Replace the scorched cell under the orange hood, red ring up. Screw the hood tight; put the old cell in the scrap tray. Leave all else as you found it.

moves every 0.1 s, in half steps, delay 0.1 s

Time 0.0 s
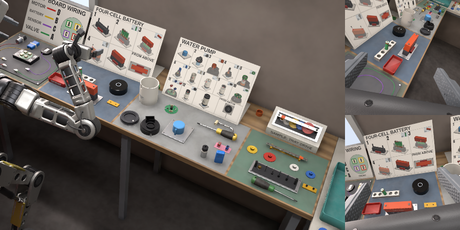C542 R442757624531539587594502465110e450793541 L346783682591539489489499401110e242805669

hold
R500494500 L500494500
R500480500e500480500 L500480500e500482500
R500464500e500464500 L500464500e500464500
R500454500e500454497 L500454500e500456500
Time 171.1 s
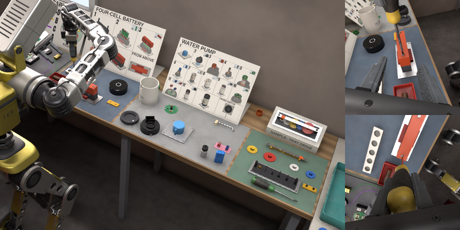C542 R417793661500600500505500400029e461743604 L397809672579542455440537429050e297806656

hold
R500506500500504500500
hold
hold
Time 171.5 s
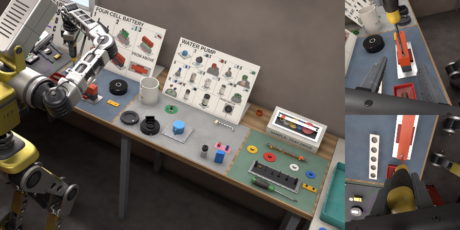C542 R417793661500600500490500401029e461742604 L397809672579542455440537429050e297806656

R500496500
R500488500500492500500
R501488498500452500500
R500494497500406500500
R501500498500386500500
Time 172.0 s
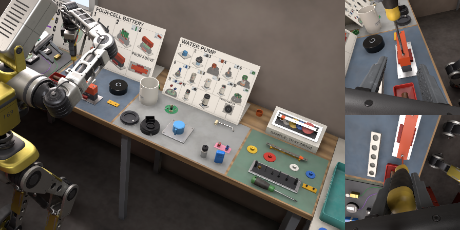C542 R417791661500600500505500400029e461742604 L397810672579542455440537429050e297806656

R501502498500382500500
R501500498500382500500
R501500498500382500500
R503500500500382500500
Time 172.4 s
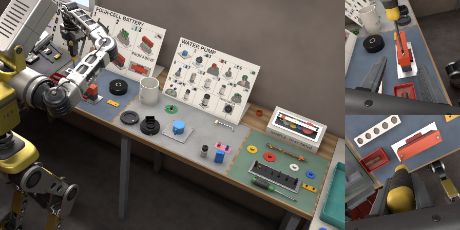C542 R418791661500600500580500440029e462745604 L397809672579542455440537429050e297806656

R503500500500382500500
R503502500500382500500
R502500501500380500500
R502500501500380500500
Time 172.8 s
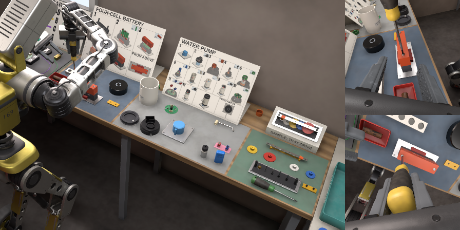C542 R418792661500600500597500525029e462748605 L397810672579542455440537429050e297806656

R502500501500382500500
R502500501500382500500
R502500501500382500500
R499502502500382500500
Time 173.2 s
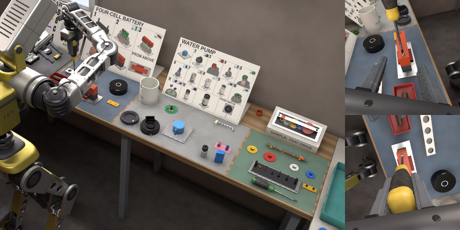C542 R419791661500600500541500591029e462750605 L397810672579542455440537429050e297806656

R499500502500382500500
R499500502500380500500
R499500502500380500500
R499500502500382500500
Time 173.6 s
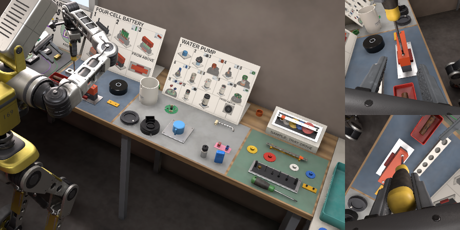C542 R419792661500600500454500589029e462752606 L397810672579542455440537429050e297806656

R499500502500384500500
R499502502500396500500e497492500
R499502502498416499500e497482497
R499504502500452500500
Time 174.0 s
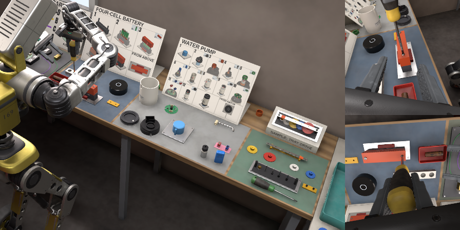C542 R418792662500600500403500524029e462752606 L397810672579542455440537429050e297806656

R498510499500492500500
R501510498500546500500
R503506500500594500500
R503506500500616500500
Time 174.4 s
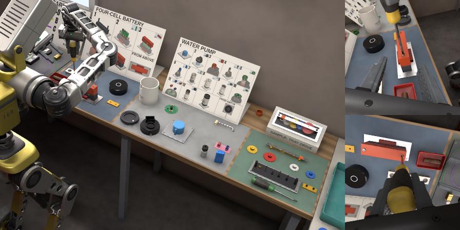C542 R418793662500600500401500517029e462751606 L397809672579542455440537429050e297806656

R501506498500620500500
R501506498500620500500
R501506498500620500500
R501506498499620502500e502488494
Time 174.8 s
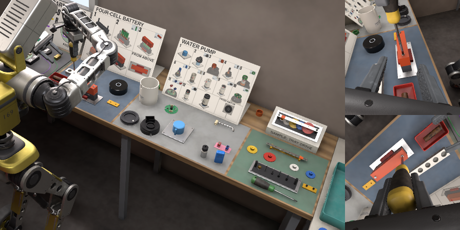C542 R418793661500600500450500587029e462750605 L397810672579542455440537429050e297806656

R501506498500622500500
R500506497500622500500
R500506497500620500500
R500506497500620500500
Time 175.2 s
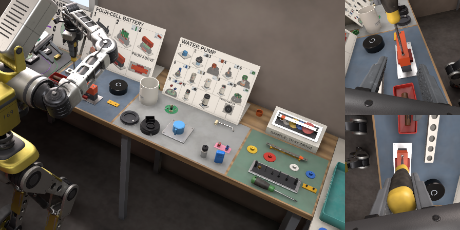C542 R418793661500600500537500593029e462747604 L397810672579542455440537429050e297806656

R498506499500620500500
R498506499500620500500
R497506500500622500500
R497506500500622500500
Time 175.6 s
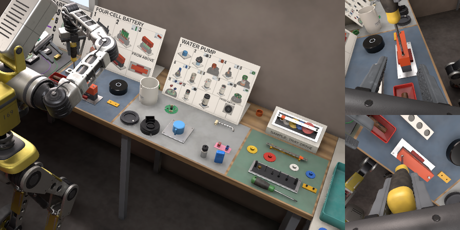C542 R418793661500600500595500530029e462744604 L397809672579542455440537429050e297806656

R499506502500620500500
R499506502500620500500e494480495
R499506502500622500500
R499506502500622500500
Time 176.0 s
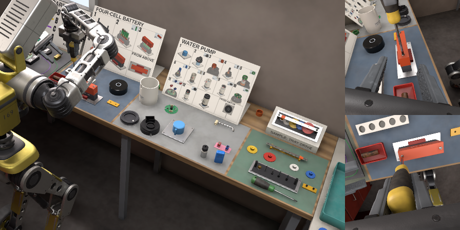C542 R418793661500600500583500444029e461740603 L397810672579542455440537429050e297806656

R500506503500618500500
R500506503500606500500
R500506503500586500500
R499506502500550500500
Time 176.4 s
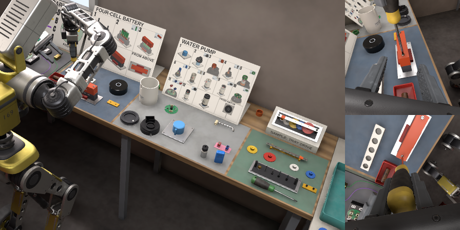C542 R417793661500600500512500401029e459737602 L397809672579542455440537429050e297806656

R500506500500518500500
hold
R500506500500502500500
hold
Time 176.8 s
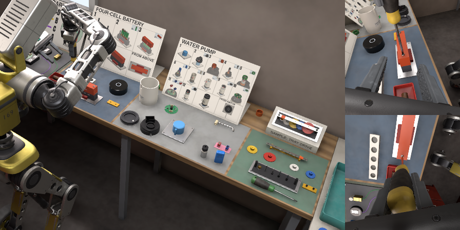C542 R417793661500600500490500400029e459736602 L397809672579542455440537429050e297806656

R500504500
R500496500
R500488500500492500500
R501488498500452500500
R501496498500406500500
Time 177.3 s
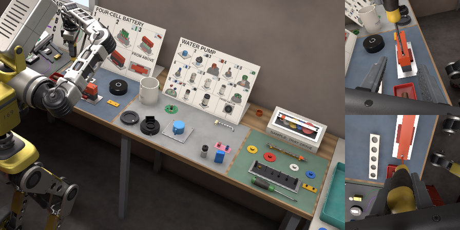C542 R417792661500600500492500400029e458735602 L397810672579542455440537429050e297806656

R501500498500386500500
R501500498500382500500
R501500498500382500500
R501502498500382500500
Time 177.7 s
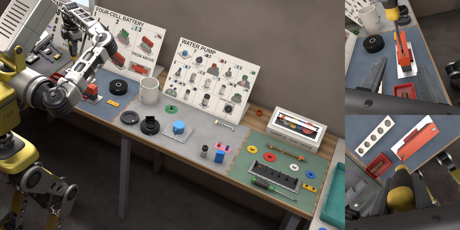C542 R418791661500600500565500424029e460739602 L397810672579542455440537429050e297806656

R501500498500382500500
R503500500500382500500
R503500500500382500500
R502502501500382500500
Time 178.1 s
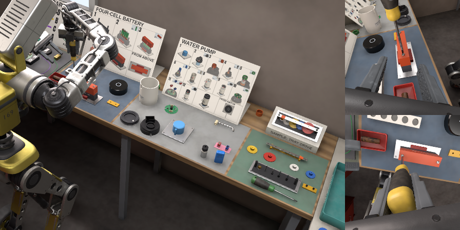C542 R418791661500600500600500503029e462743603 L397809672579542455440537429050e297806656

R502500501500380500500
R502500501500380500500
R502500501500382500500e502506501
R500500503500382500500
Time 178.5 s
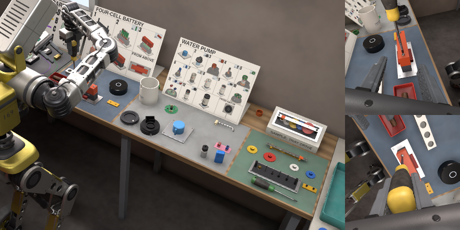C542 R419792661500600500560500580029e462746604 L397810672579542455440537429050e297806656

R500500503500382500500
R499502502500382500500
R499500502500382500500
R499500502500380500500
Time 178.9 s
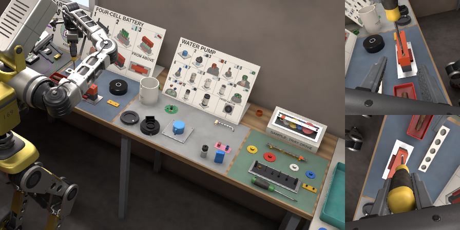C542 R419792661500600500475500597029e462748605 L397810672579542455440537429050e297806656

R499500502500380500500
R499500502500384500500
R499500502500398500500
R497502500500416500500
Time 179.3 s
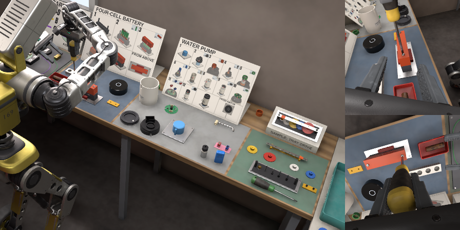C542 R418792662500600500409500541029e462751606 L397810672579542455440537429050e297806656

R498506499500450500500
R500510500500490500500
R502508501500548500500
R501506498498594499500
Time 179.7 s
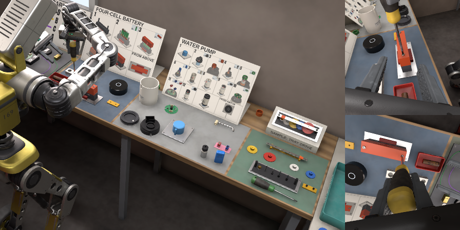C542 R418793662500600500400500504029e462752606 L397809672579542455440537429050e297806656

R501506498500616500500
R501506498500620500500
R501506498499620502500
R501506498499620502500
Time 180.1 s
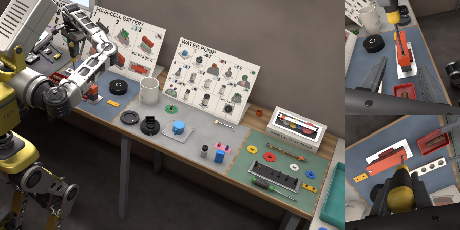C542 R418793661500600500432500573029e462751605 L397810672579542455440537429050e297806656

R501506498500620500500e502486494
R500506497500622500500
R500506497500622500500
R500506497500620500500
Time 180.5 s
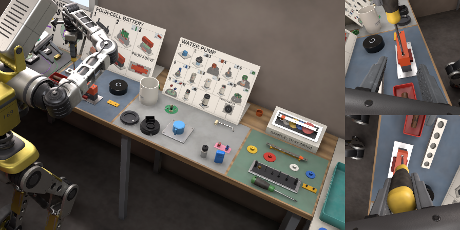C542 R419793661500600500515500599029e462748605 L397810672579542455440537429050e297806656

R498506499500620500500
R498506499500620500500
R498506499500622500500
R498506499500622500500
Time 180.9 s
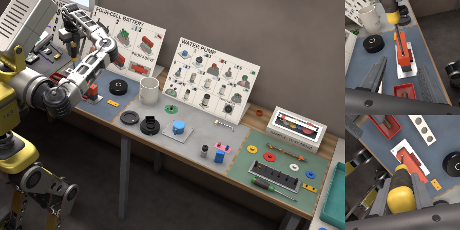C542 R418793661500600500586500550029e462746604 L397809672579542455440537429050e297806656

R499506502499620502500
R499506502500620500500
R499506502500620500500
R499506502500622500500e494480495
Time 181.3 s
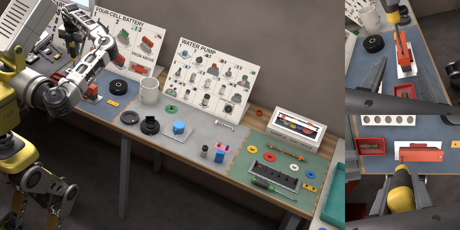C542 R418793661500600500593500464029e461743603 L397809672579542455440537429050e297806656

R499506502500622500500
R499506502500618500500
R500506503500606500500
R500506503500586500500
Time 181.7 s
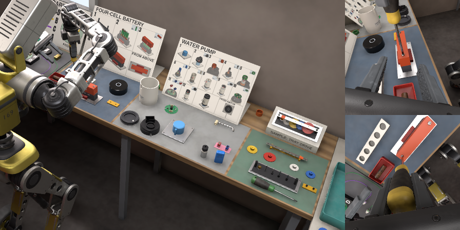C542 R417793661500600500530500405029e460739602 L397810672579542455440537429050e297806656

R500506503500552500500
R500506500
hold
hold
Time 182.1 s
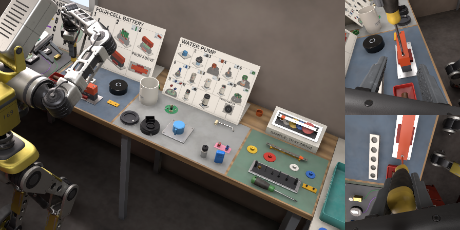C542 R417793661500600500490500401029e459737602 L397809672579542455440537429050e297806656

R500496500
R500488500498492499500
R500488500500452500500
R500496497500406500500
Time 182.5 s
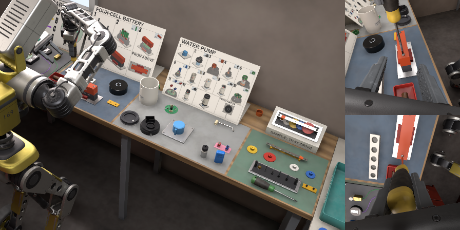C542 R418792661500600500492500400029e459736602 L397810672579542455440537429050e297806656

R503500497500386500500
R501500498500382500500
R501500498500382500500
R501500498500382500500
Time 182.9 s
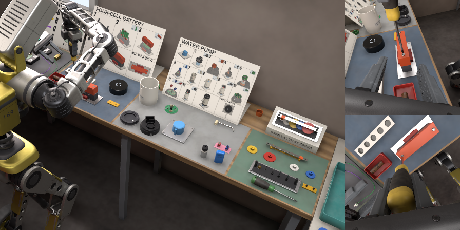C542 R418792661500600500565500424029e461740603 L397809672579542455440537429050e297806656

R503502500500382500500
R503500500500382500500
R503500500500382500500
R502500501500382500500
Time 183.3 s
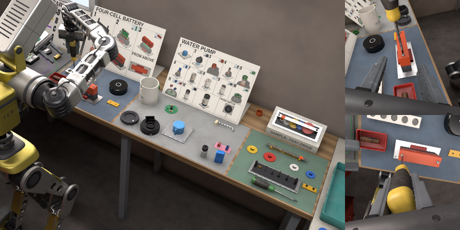C542 R418792660500600500600500503029e462744604 L397810672579542455440537429050e297806656

R502502501500382500500
R502502501500382500500
R502500501500380500500
R500500503500380500500
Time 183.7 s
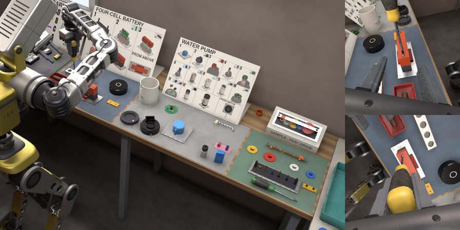C542 R418792661500600500560500580029e462747604 L397810672579542455440537429050e297806656

R500500503500382500500
R500500503500382500500
R499500502500382500500
R499500502500382500500
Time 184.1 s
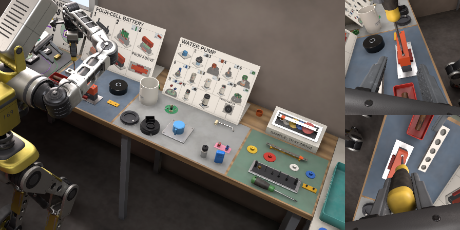C542 R419792661500600500475500597029e462750605 L397810672579542455440537429050e297806656

R499500502500382500500
R497500500500384500500
R497500500500396500500
R499502502500414500500
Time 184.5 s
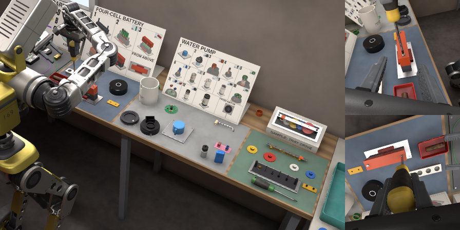C542 R418792662500600500409500542029e462752606 L397810672579542455440537429050e297806656

R499506502500450500500
R500510500500492500500
R500508500500548500500
R501506498500594500500e503490497
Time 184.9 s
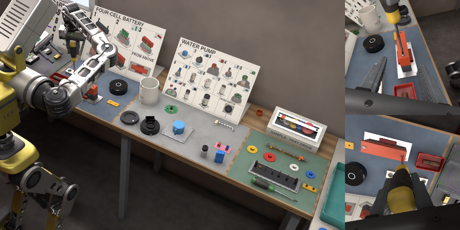C542 R418793662500600500400500504029e462753606 L397810672579542455440537429050e297806656

R501506498500614500500
R501506498500620500500
R501506498499622502500
R501506498499620502500
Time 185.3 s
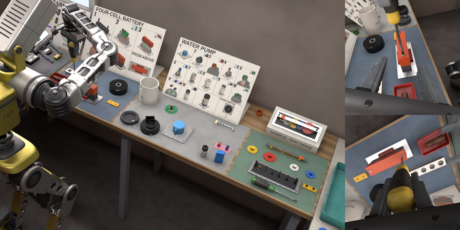C542 R418793661500600500432500573029e462751605 L397810672579542455440537429050e297806656

R501506498500614500500
R500506497500602500500
R501506498500564500500
R501506498499524502500
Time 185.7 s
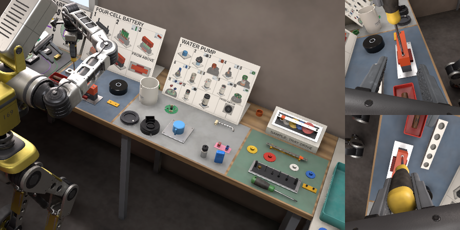C542 R418793661500600500509500600029e462749605 L397810672579542455440537429050e297806656

hold
R500506500
R500506500500508500500
R500506500500548500500
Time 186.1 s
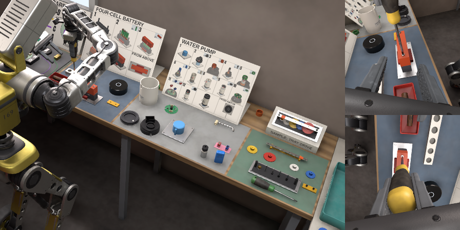C542 R419793661500600500519500598029e463749605 L397810672579542455440537429050e297806656

R500506497500590500500
R498506499500610500500
R498506499499616502500
R498506499499616502500
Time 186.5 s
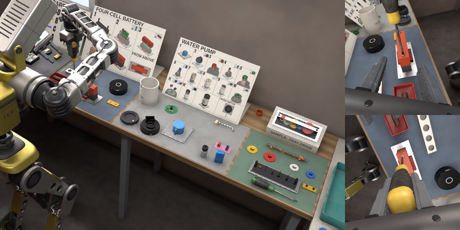C542 R418793661500600500567499574029e463748604 L397809672579542455440537429050e297806656

R498506499500616500500
R498506499500618500500e497484497
R499506502499614502500
R499506502499596502500
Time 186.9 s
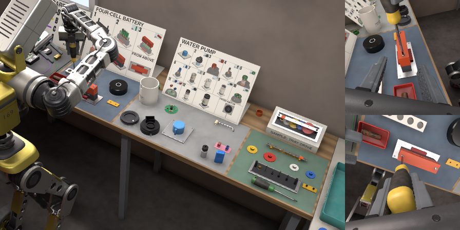C542 R418793660500600501600500499029e462745604 L397809672579542455440537429050e297806656

R499506502500572500500
R500506500500542500500
R502506501499520502500
hold
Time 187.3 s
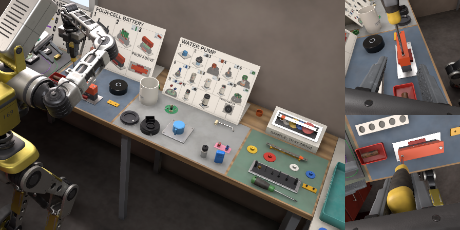C542 R417793661500600500588500452029e461743603 L397810672579542455440537429050e297806656

hold
R502492501501500498500
R503478503504486498500
R509472508515450494500
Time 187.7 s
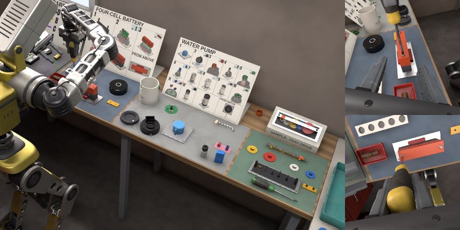C542 R418793661500600500588500452029e461743603 L397810672579542455440537429050e297806656

R511480509523416491500
R508488512523406491500
R508490512523408491500
R508490512523408488500
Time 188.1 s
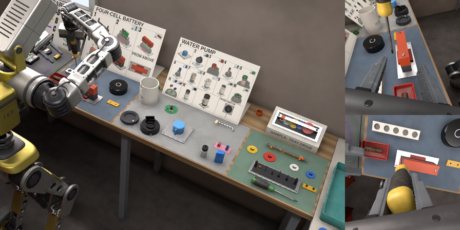C542 R419789663501599515600498502029e466742600 L397809672579542455440537429050e297806656

R508492509523410485500
R507492511523412482500
R507490511524412478500
R508490509523414475500e524506478
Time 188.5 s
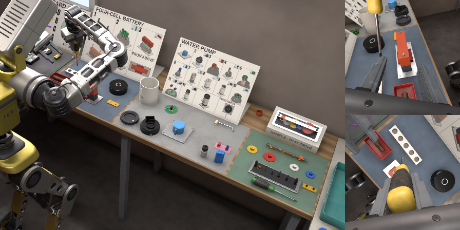C542 R421787665495595531576483563029e473745596 L397810672579542455440537429050e297806656

R508490509526416472500e525506477 L504494501
R509490511530418468500e525508477 L521462510
R508490509531418466500 L537430518
R508490509531420463500 L546414523
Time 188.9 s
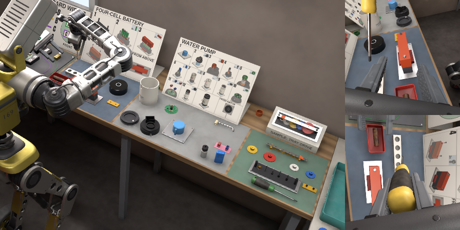C542 R423784667490588546518456588029e478746591 L399806673579542455440537429050e299805658

R505490509532420462500 L546412523
R505490509534420463500 L546412523
R506490508531426466500 L543420520
R503494505519454477500 L528450513
